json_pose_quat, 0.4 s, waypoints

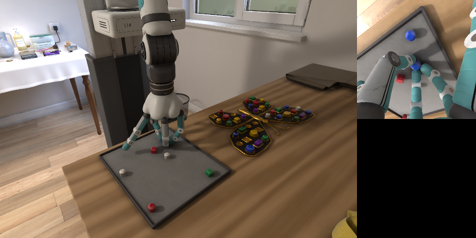R 505 -130 21, 0 0 -100, 99 11 0, 16, tips 0 -16 147, 109 -35 133, 9 12 147, -10 13 147, -107 -35 134. Camera 931 -385 385, -70 50 -52, 59 81 -2
{"arm": {"position": [0.505, -0.130, 0.021], "rotation": [0.000, 0.669, 0.744, -0.001], "gripper": 0.016, "thumb": [0.000, -0.016, 0.147], "index": [0.109, -0.035, 0.133], "middle": [0.009, 0.012, 0.147], "ring": [-0.010, 0.013, 0.147], "little": [-0.107, -0.035, 0.134]}}

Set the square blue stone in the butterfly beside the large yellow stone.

{"arm": {"position": [0.508, -0.123, 0.042], "gripper": 0.001, "thumb": [0.000, -0.014, 0.147], "index": [0.108, -0.035, 0.133], "middle": [0.008, 0.011, 0.146], "ring": [-0.008, 0.011, 0.146], "little": [-0.111, -0.036, 0.131]}}
